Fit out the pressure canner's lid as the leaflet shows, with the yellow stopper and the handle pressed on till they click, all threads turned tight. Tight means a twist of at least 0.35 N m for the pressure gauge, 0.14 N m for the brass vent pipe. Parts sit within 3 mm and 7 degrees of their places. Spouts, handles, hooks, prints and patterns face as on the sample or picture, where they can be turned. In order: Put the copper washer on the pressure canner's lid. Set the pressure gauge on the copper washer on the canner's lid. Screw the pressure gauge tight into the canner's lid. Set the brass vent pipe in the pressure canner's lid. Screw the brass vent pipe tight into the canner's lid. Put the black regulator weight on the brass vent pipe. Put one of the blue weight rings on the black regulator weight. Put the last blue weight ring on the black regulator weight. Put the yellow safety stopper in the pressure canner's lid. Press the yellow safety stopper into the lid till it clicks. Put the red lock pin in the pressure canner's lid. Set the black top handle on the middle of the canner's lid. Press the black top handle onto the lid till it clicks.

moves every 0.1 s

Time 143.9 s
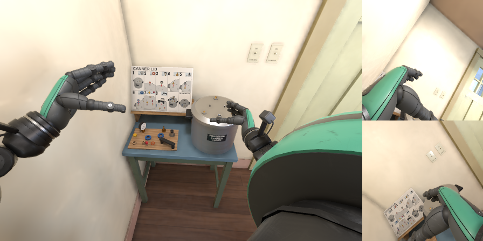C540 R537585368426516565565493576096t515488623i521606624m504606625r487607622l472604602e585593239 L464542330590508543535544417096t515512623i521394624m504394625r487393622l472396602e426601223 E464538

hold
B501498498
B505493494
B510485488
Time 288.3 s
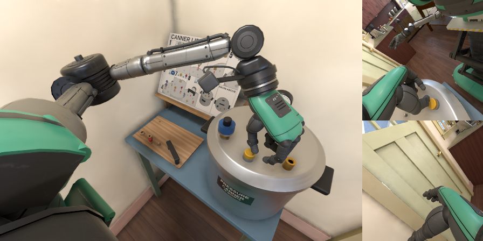C544 R636582221542516589591494458096t515488623i521606624m504606625r487607622l472604602e517594154 L537576300500600501445499583001t516466622i516442623m506457571r490460563l479461557e445543333 E538538

L481473512501493498500t499510503i498489503m500500502r500500502l500500502
L469476522502489497500t499512503i498487503r500500502
L460484528502486497500m500500502r500499503
L456492531503485497500m500500502r500500502l500500502
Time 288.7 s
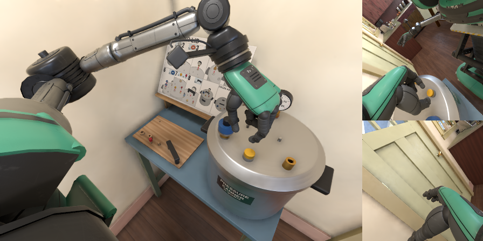C544 R636582221542516589591493458096t515488623i521606624m504606625r487607622l472604602e518594154 L526566308503600503433500575014t515474624i515432625m506457573r490460565l479461558e430538330 E538538

L455498532503484497500i500499500
L455502533504483497500
L456507533504483498500
L456510532504483498500
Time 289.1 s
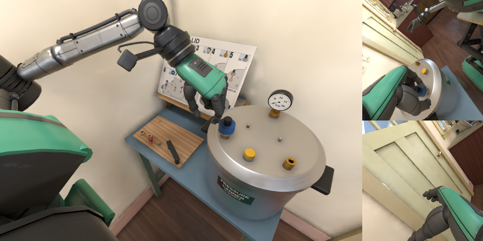C544 R636582221542516589591493458096t515488623i521606624m504606625r487607622l472604602e518594154 L507566322507599510417500556016t515475624i515431625m506457574r490460566l479461560e406535317 E538538

L457513532504482498500
L459515532505481498500
L460518531505481499500e473491460
L462521531505481499500
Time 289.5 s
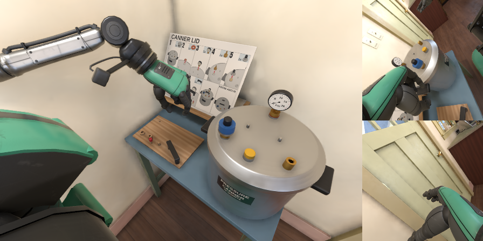C544 R637582221542516589591493458096t515488623i521606624m504606625r487607622l472604602e518594154 L489573336506598518405500532016t515475624i515431625m506457574r490460566l479461560e392531299 E538538

L464524530506482499500
L465527529506482499500
L466529529506481500500
L467533529506481500500
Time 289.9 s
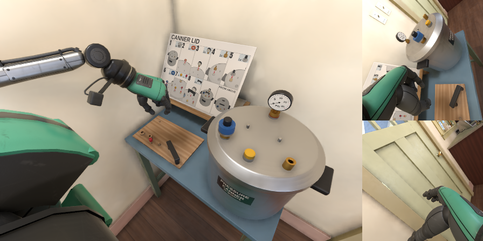C544 R637582221542516589591493458096t515488623i521606624m504606625r487607622l472604602e518594154 L474584349501596526400500506016t515475624i515431625m506457574r490460566l479461560e386527287 E538538

L470537527506481500500
L473540526505482501500
L477544524505482501500e502499506
L480547522505482501500e504503512
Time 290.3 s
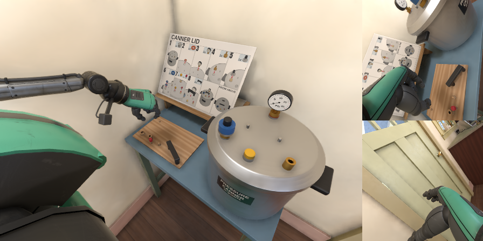C544 R637582221542516589591493458096t515488623i521606624m504606625r487607622l472604602e518594155 L462600360493594533402499480016t515475624i515431625m506457574r490460566l479461560e386525286 E538538

L484548518505483502500e505508516
L488548514505485502500e505515517
L492544511505487501500e505523515
L496541509504489501500
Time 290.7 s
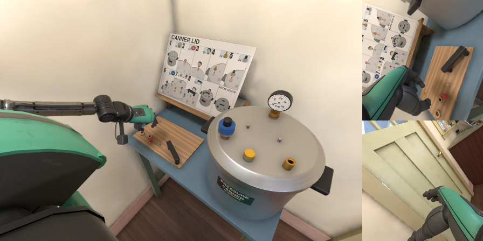C544 R637582221542516589591493458096t515488623i521606624m504606625r487607622l472604602e518594154 L456620366483592536409499459016t515475624i515431625m506457574r490460566l479461560e388531292 E538538

L498535507503491501500
L499529505502494501500
L499523503502497501500
L500518503501499500500
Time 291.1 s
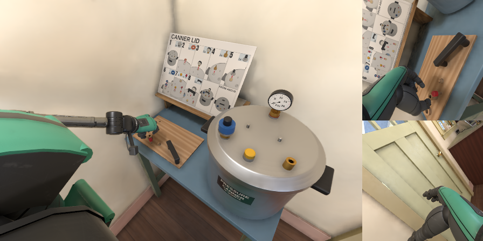C544 R636582221542516589591493458096t515488623i521606624m504606625r487607622l472604602e518594154 L454633368479591537413499451016t515475624i515431625m506457574r490460566l479461560e391537298 E538538

L500510502
hold
hold
hold
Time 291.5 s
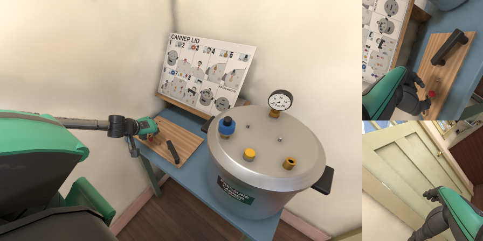C544 R636582221542516589591493458096t515488623i521606624m504606625r487607622l472604602e518594154 L454636369479591537413500451016t515475624i515431625m506457574r490460566l479461560e391538299 E538538

L500504501
L499509502
L499512503
L499512503
